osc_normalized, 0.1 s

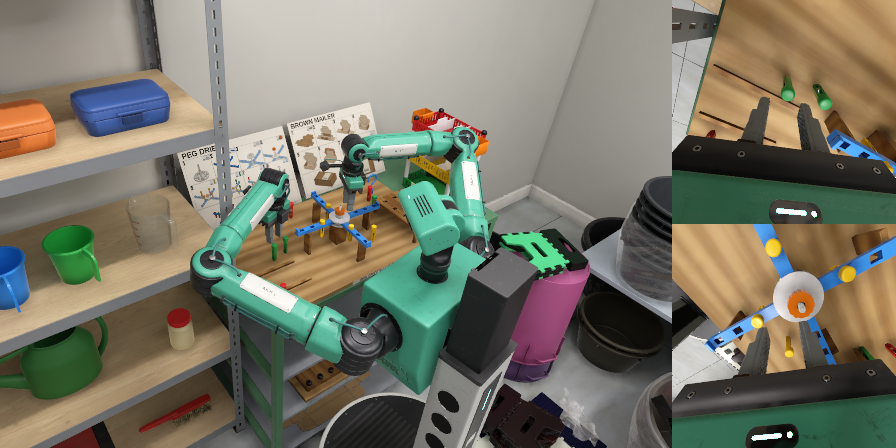R 507 -179 188, 2 0 -100, 87 -50 1, 34. L 592 68 125, 1 -2 -100, 19 -98 2, 33. Base. Camera -418 921 1166, 53 -60 -60, -71 -70 7

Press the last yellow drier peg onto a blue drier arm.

[-0.057, -0.096, -0.074, 0.003, -0.003, -0.019, 0.38, 0.002, -0.004, 0.000, -0.001, 0.001, -0.005, 0.39, 0.000, 0.000, 0.000]
